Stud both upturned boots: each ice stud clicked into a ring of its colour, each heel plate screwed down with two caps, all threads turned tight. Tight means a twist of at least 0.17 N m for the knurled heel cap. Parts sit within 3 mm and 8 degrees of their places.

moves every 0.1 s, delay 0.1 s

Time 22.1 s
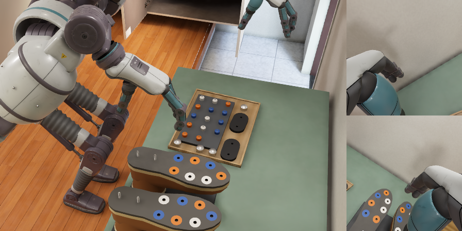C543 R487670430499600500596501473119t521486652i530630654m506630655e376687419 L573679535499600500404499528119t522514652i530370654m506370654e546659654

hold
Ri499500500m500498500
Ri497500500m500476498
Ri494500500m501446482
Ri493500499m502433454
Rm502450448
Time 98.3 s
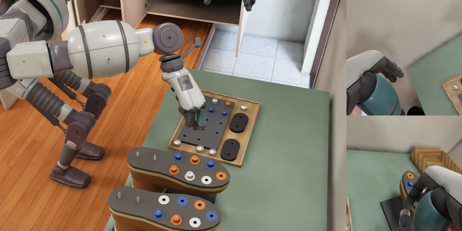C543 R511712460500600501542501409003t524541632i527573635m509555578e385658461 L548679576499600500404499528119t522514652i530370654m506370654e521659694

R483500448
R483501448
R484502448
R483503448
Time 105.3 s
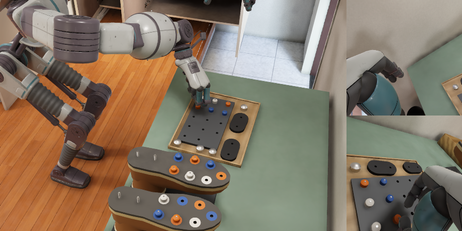C543 R522754534500600500542500409009t524538633i526579635m508555593e440652481 L548679576499600500404499528119t522514652i530370654m506370654e521659694

R501516499t500501500i500499500
R500515500t500504500i500495500
R500511500
R500506500i501495500
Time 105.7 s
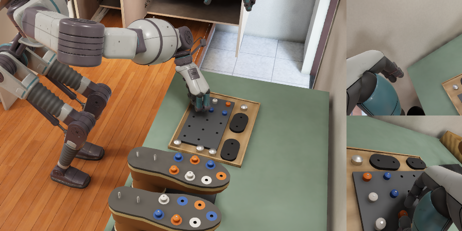C543 R522760533500600500542500409006t524539633i526577635m508555593e442655482 L548679576499600500404499528119t522514652i530370654m506370654e521659694

Rt500498500i501495500
Rt500498500i500499499
Rt500502499i500497498m500500498
Rt501507498i501495497m500499496
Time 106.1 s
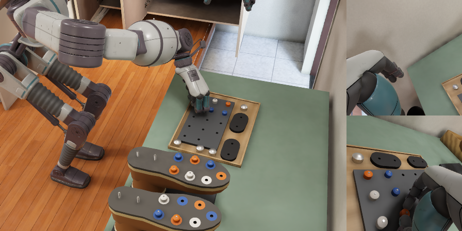C543 R522761533500600500542500409005t524539633i527574635m508555593e442655482 L548679576499600500404499528119t522514652i530370654m506370654e521659694

Rt501508497
Rt501508498i501493498m500500496
Rm500500496
Rm500500496
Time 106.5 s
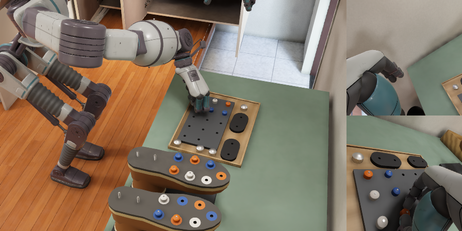C543 R522761533500600500542500409002t524541632i527573635m508554588e442655482 L548679576499600500404499528119t522514652i530370654m506370654e521659694

Rm500500496
Ri501493496m500500496
hold
Rm500500496
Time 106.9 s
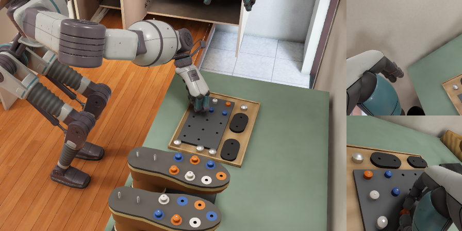C543 R522760533500600500542500409002t524541633i527573635m508554583e442655482 L548679576499600500404499528119t522514652i530370654m506370654e521659694

R500500500
R500496500
R500491499m500502498
R500481498
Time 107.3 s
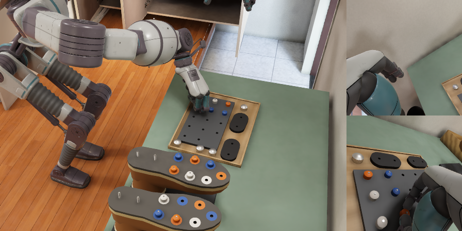C543 R522759533500600500542500409002t524541633i527573635m508554580e441654482 L548679576499600500404499528119t522514652i530370654m506370654e521659694

R500472493t501509496i501492497
R499469479t501506498i501495499e475491488
R498469464t501503499i501497500e465495481
R498470455i501497499m500500501e460497479
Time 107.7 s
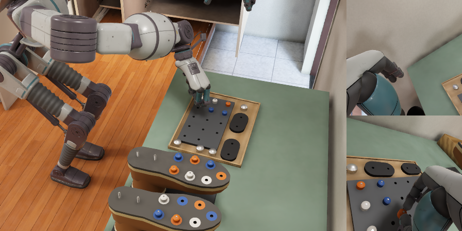C543 R522748527500600500542500409002t524542633i527572636m508556578e431650477 L548679576499600500404499528119t522514652i530370654m506370654e521659694

R498470453e461497482
R498471454t500504499i500495498e462500483
R498470454t500505498
R498471454t501506497i501494497
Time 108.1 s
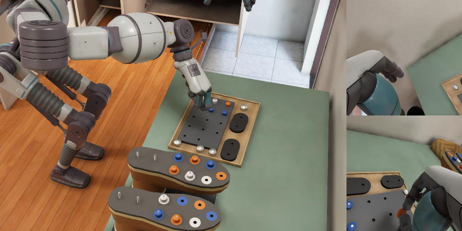C543 R521736508500600500542500409002t524542633i527572636m508556579e415650470 L548679576499600500404499528119t522514652i530370654m506370654e521659694

R498471454t501504498i501496498
R498470454t501505498i501496498
R498470454i501495497
R498473453t501506498i501494497e476506492
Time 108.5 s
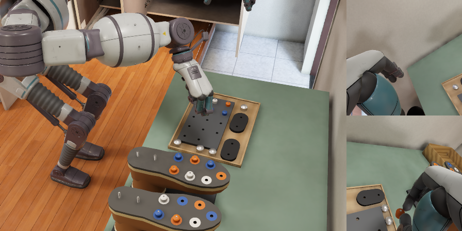C543 R520723488500600501542501409001t525543633i527572636m508556579e402650466 L548679576499600500404499528119t522514652i530370654m506370654e521659694

R498476451t501505498e479507493
R498481449i501495498m500500499e481507494
R498485448i501495497e483509494
R498491447t500506497i501494496
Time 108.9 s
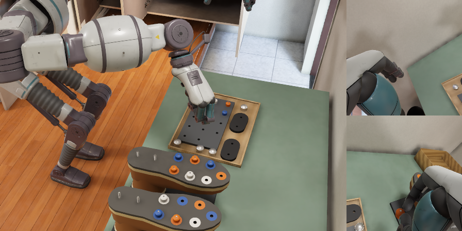C543 R519714467500600501542501409001t525543633i527572636m508556579e394653463 L548679576499600500404499528119t522514652i530370654m506370654e521659694

R498496446t500507497i501493496
R498500445t501508496
R498502445i501492496
R498503445
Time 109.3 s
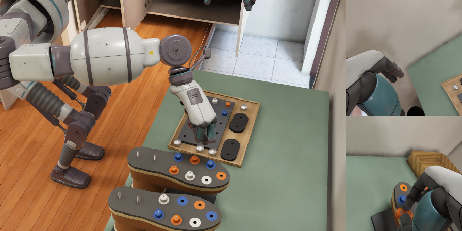C543 R518712444499600501542501409001t524543633i527572636m508556578e390657462 L548679576499600500404499528119t522514652i530370654m506370654e521659694

R498503445
R498503446e499508498
R498503447e503509498
R498504450
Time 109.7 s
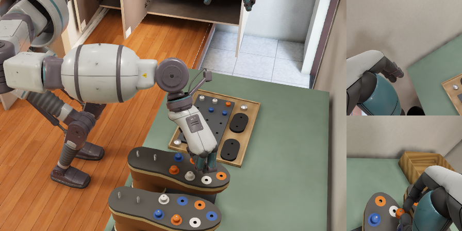C543 R516713421499600501542501409001t525543633i527572636m508556578e390660461 L548679576499600500404499528119t522514652i530370654m506370654e521659694

R499503456
R499502468
R500501481
R500500492
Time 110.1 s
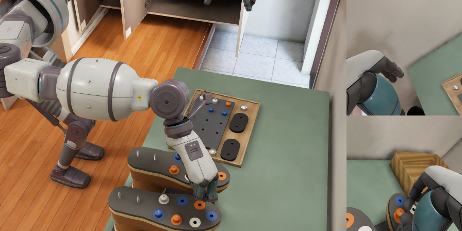C543 R515714404500600501542501409001t525543633i527572636m508556578e393660461 L548679576499600500404499528119t522514652i530370654m506370654e521659694

R501500498t501505498i501494497
Rt501503499i501496498
Rm500500501
R500500500499500499500
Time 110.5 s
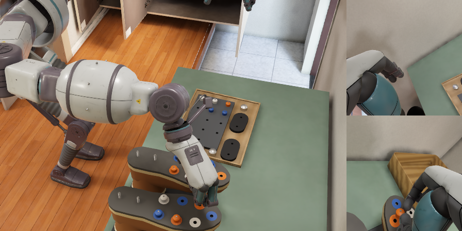C543 R516714403500600500542500409001t525543633i527572636m508556578e393660461 L548679576499600500404499528119t522514652i530370654m506370654e521659694

R499502500500500497500
R497504499501500493500
R496507498502500488500
R495510498503500485500t500504498
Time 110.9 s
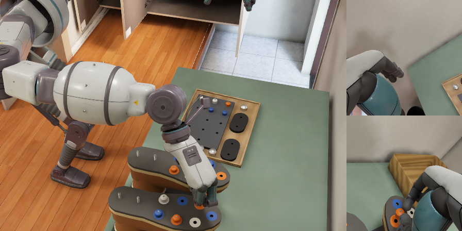C543 R515715403507600500542498409001t525543633i527572636m508556579e387664460 L548679576499600500404499528119t522514652i530370654m506370654e521659694

R494511498504500483500
R495511498504500483500t500505498i501495498
R496510499503500487500t500506497i501494497
R498509500501500492500t501507497
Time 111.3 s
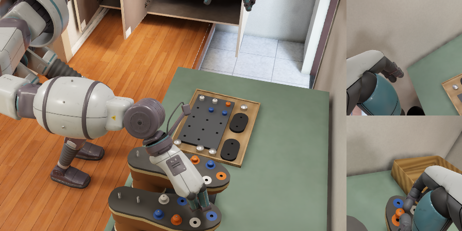C543 R514719402530595505540492409001t525543633i527572636m508556579e375673458 L548679576499600500404499528119t522514652i530370654m506370654e521659694

R499508500501500496500t501506498
R500508500t501503499i501496498
R500506499
hold
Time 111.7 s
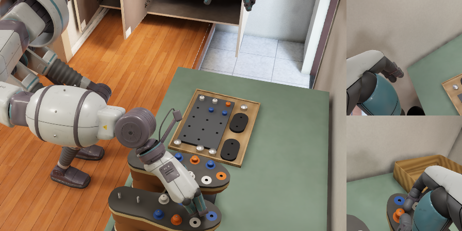C543 R514723402534594506540491409001t525543633i527572636m508556579e373675458 L548679576499600500404499528119t522514652i530370654m506370654e521659694

Rt500504498
hold
hold
hold
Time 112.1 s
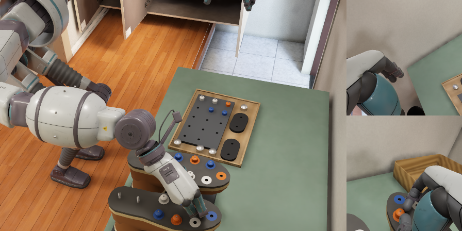C543 R514723402534594506540491409001t524543633i527572636m508556579e373675458 L548679576499600500404499528119t522514652i530370654m506370654e521659694

R500500500t500502499i500498499
Rt501500500i500499500
Rt500499500i500501500
hold
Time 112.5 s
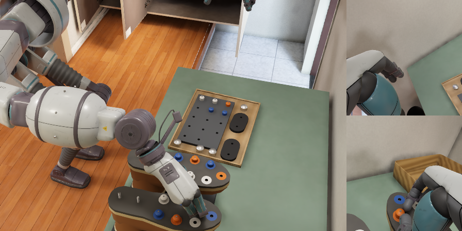C543 R514723402534594506540491409001t525542633i527571636m508556579e373675458 L548679576499600500404499528119t522514652i530370654m506370654e521659694

Rt500498500i500502500
Rt500496500i499505500m500499505
R500499501t500493500i499508499m500498509
R500498501m500498509
R500493501t500497500m500500507
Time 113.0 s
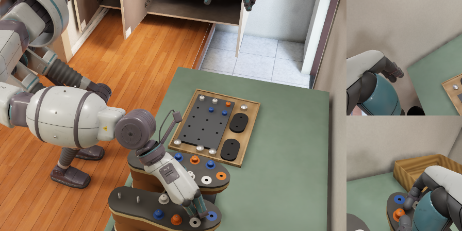C543 R514722402534594506540491409009t524537633i526578635m508554586e373674458 L548679576499600500404499528119t522514652i530370654m506370654e521659694

R500488502t500501500i499500500m500500505
R502483513499500502500i500499500m500500504
R505481526499500504500
R508485541499500506500
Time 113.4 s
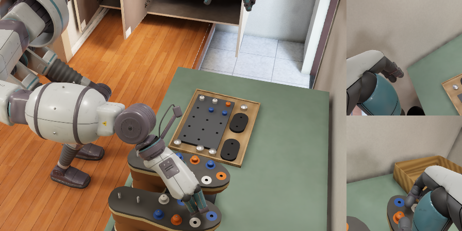C543 R515717406533594505540491409010t524537633i526580635m508554592e374672458 L548679576499600500404499528119t522514652i530370654m506370654e521659694

R510494551499500507500e512492501
R511498555499500508500e513490502
R511500555499500508500
R511499555499500508500
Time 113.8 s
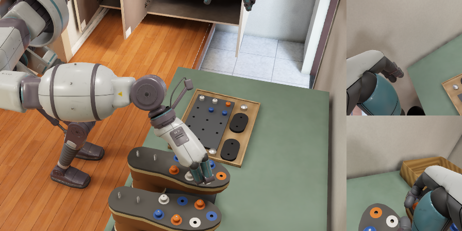C543 R518714427524597503541493409009t524537633i526579635m508554593e379668459 L548679576499600500404499528119t522514652i530370654m506370654e521659694

R510498556499499508500
R510498556499499508500
R511500556499500508500
R511503556499500508500e533479510
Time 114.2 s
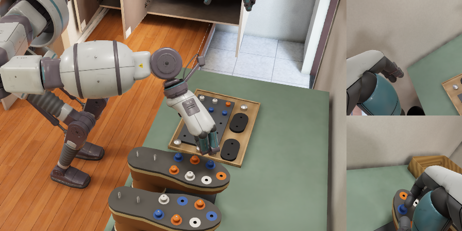C543 R522714450513599501541496409009t524537633i526579635m508554593e390658461 L548679576499600500404499528119t522514652i530370654m506370654e521659694

R511506555500500508500e534482511
R510511553500500506500e532485511
R509516552500500504500e531488511
R509520551
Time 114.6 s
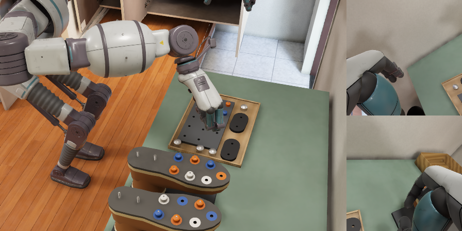C543 R527717473504600500541498409009t524537633i526579635m508554593e403652466 L548679576499600500404499528119t522514652i530370654m506370654e521659694

R509523550
R508525549
R508525548500500501500
R508526549e535499514
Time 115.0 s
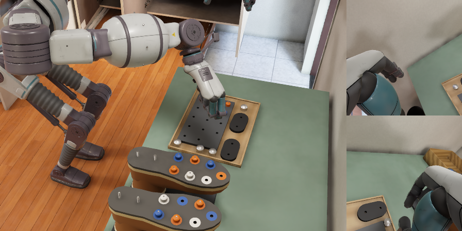C543 R530727494503600500541499409009t524537633i526579635m508554593e416649471 L548679576499600500404499528119t522514652i530370654m506370654e521659694

R508526549501500501500
R508526548501499501500
R509525548500499501500
R508525549500500501500
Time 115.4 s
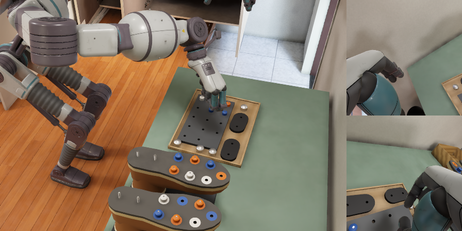C543 R534738514502600500542499409009t524537633i526579635m508554593e432648478 L548679576499600500404499528119t522514652i530370654m506370654e521659694

R508525549e539507522
R508524545500500501500e535521515
R507522539e530530510
R505516528e521530505
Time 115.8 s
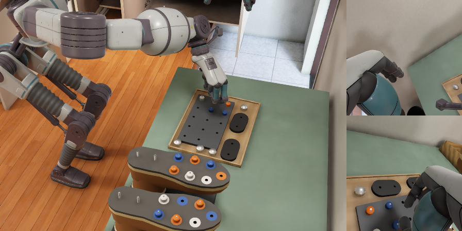C543 R537748534500600499542499409009t524537633i526579635m508554593e448656486 L548678576499600500404499528119t522514652i530370654m506370654e521659694

R502510517e512519503
R501503507501500500500
R500501503
hold
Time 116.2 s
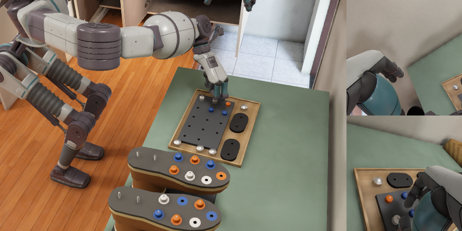C543 R538752541500600500542500409009t524537633i526579635m508554593e451660487 L548679576499600500404499528119t522514652i530370654m506370654e521659694

hold
R500500499
hold
hold
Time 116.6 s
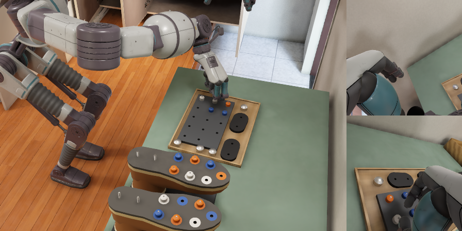C543 R538752541500600500542500409009t524537633i526579635m508554593e451660487 L548679576499600500404499528119t522514652i530370654m506370654e521659694

R500500499
hold
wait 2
R500505500
R500512500
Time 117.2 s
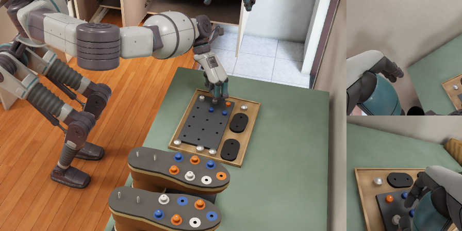C543 R539752540500600500542500409009t524537633i526579635m508554593e451661487 L548679576499600500404499528119t522514652i530370654m506370654e521659694

R500517501
R500517501i500498500
R501514500t500504500i501495500
R501511500
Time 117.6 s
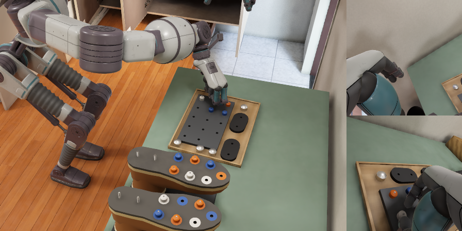C543 R539759541500600500542500409008t524538633i526578635m508554593e453663487 L548679576499600500404499528119t522514652i530370654m506370654e521659694

R500506500t500504500i501495500
Rt500498500i500495500
Rt500499500i500499500
Rt500503498i500497498m500500498
